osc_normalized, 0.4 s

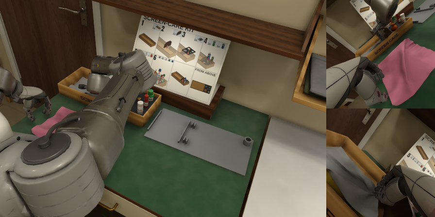R 770 90 33, 29 -5 -96, 95 13 28, 0, tips 18 45 133, 26 59 136, 7 59 134, -11 46 60. L 480 262 64, -7 1 -100, -98 16 7, 40, tips 14 -23 134, 26 -79 136, 7 -79 135, -11 -43 71. Base. Camera -63 -428 800, 72 24 -65, 39 -92 9

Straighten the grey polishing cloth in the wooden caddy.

[0.002, 0.002, -0.008, 0.007, 0.099, 0.000, 1.00, -0.006, -0.030, 0.018, -0.002, 0.015, 0.008, 0.006, 0.006, 0.007, 0.000, 0.000, 0.000, 0.000, 0.000, 0.000, 0.000, 0.000, 0.000, 0.23, 0.000, 0.000, 0.000, 0.000, 0.000, 0.000, 0.000, 0.000, 0.000, 0.000, 0.000, 0.000, 0.000, 0.000, 0.000]
